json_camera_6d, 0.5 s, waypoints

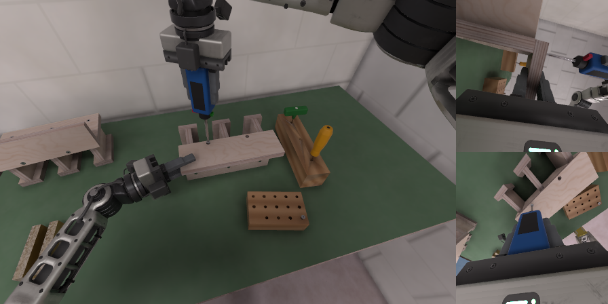R -53 -120 411, 0 64 77, 95 24 -20, 42. L -95 26 496, 86 -39 33, 0 -64 -77, 18. Base. Head 0 50. Camera 534, 0 -65 -76
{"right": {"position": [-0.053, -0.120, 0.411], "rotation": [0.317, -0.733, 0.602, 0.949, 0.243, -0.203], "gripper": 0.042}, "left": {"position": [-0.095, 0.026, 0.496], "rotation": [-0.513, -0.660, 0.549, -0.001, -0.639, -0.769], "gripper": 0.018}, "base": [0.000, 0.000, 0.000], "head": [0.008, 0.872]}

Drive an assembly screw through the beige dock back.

{"right": {"position": [-0.053, -0.106, 0.431], "rotation": [0.350, -0.718, 0.601, 0.937, 0.268, -0.226], "gripper": 0.032}, "left": {"position": [-0.096, 0.025, 0.498], "rotation": [-0.510, -0.657, 0.555, -0.010, -0.641, -0.767], "gripper": 0.000}, "base": [0.000, 0.000, 0.000], "head": [0.010, 0.872]}
